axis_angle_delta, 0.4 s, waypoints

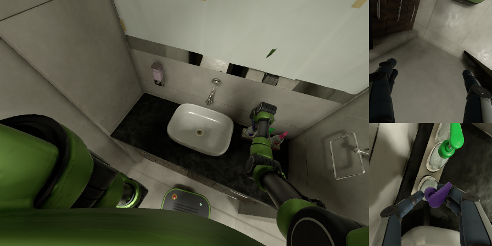R 674 -344 142, -13 -26 -96, -94 -27 20, 26, tips 0 -22 145, 12 21 146, -12 21 147. L 134 593 122, 7 19 -98, -98 -19 -10, 126, tips 0 75 145, 12 -74 147, -12 -74 146. Base. Camera 101 17 955, 51 13 -85, 24 -97 0

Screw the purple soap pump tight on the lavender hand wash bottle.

right position: -0.3 0.0 0.0; rotation: 0.00 0.01 1.00 42.7; gripper: 3.7; thumb: 0.0 -0.5 0.0; index: 0.0 0.6 0.0; middle: 0.0 0.6 0.0
left position: 0.0 0.0 0.0; index: 0.0 0.0 0.0; middle: 0.0 -0.1 0.0
base: 0.0 0.0 0.0
